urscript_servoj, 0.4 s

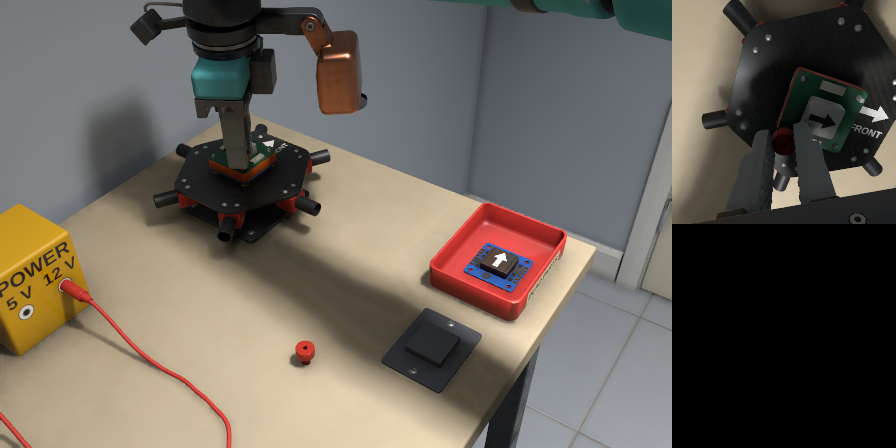R joints 5 19 82 0 78 144, 843 -66 897, 0 0 -100, 52 -86 0, 17. Camera 372 392 1329, 46 -61 -64, -81 -58 -2
servoj([0.0844, 0.3283, 1.4394, 0.0004, 1.3695, 2.5142])
rq_move(216)

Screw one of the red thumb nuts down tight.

servoj([0.0856, 0.3287, 1.4377, 0.0011, 1.3710, 2.8981])
rq_move(255)
